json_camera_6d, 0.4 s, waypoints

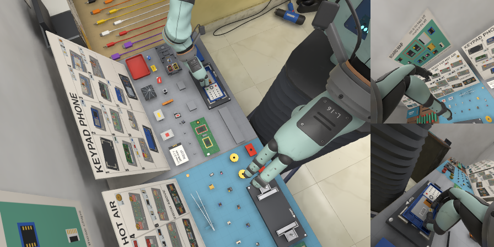R 62 -152 891, 20 25 95, 42 85 -31, 5, tips 15 27 90, 15 51 91, 5 36 62. L 123 35 343, 1 34 94, 71 -66 23, 81, tips 13 10 103, 18 -89 104, 3 -90 105. Base. Camera 799, -1 -34 -94
{"right": {"position": [0.062, -0.152, 0.891], "rotation": [0.886, -0.459, -0.064, 0.419, 0.852, -0.314], "gripper": 0.005, "thumb": [0.015, 0.027, 0.090], "index": [0.015, 0.051, 0.091], "middle": [0.005, 0.036, 0.062]}, "left": {"position": [0.123, 0.035, 0.343], "rotation": [-0.701, -0.668, 0.251, 0.713, -0.663, 0.228], "gripper": 0.081, "thumb": [0.013, 0.010, 0.103], "index": [0.018, -0.089, 0.104], "middle": [0.003, -0.090, 0.105]}, "base": [0.000, 0.000, 0.000]}

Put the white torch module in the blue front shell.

{"right": {"position": [0.060, -0.155, 0.892], "rotation": [0.886, -0.460, -0.063, 0.420, 0.852, -0.313], "gripper": 0.004, "thumb": [0.015, 0.026, 0.090], "index": [0.015, 0.052, 0.091], "middle": [0.006, 0.036, 0.062]}, "left": {"position": [0.123, 0.035, 0.343], "rotation": [-0.701, -0.667, 0.253, 0.713, -0.663, 0.228], "gripper": 0.081, "thumb": [0.013, 0.010, 0.103], "index": [0.018, -0.089, 0.104], "middle": [0.003, -0.090, 0.105]}, "base": [0.000, 0.000, 0.000]}
